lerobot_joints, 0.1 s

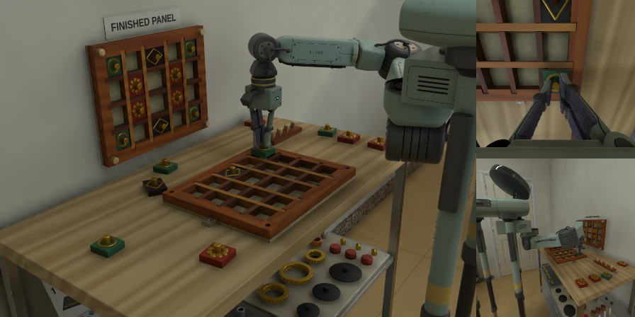R joints 69 102 -77 114 -73 96 -41, 650 -70 73, 0 2 -100, 100 -1 0, 12. Torso joints 618. Base. Camera -95 995 548, 57 -73 -38, -79 -61 -3
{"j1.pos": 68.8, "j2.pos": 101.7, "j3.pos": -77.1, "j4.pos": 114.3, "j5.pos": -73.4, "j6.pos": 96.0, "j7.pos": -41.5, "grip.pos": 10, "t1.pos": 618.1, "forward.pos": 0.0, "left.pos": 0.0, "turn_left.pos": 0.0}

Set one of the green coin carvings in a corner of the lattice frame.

{"j1.pos": 68.8, "j2.pos": 101.3, "j3.pos": -77.6, "j4.pos": 114.6, "j5.pos": -74.0, "j6.pos": 95.6, "j7.pos": -41.4, "grip.pos": 0, "t1.pos": 618.1, "forward.pos": -0.3, "left.pos": 0.0, "turn_left.pos": 0.0}
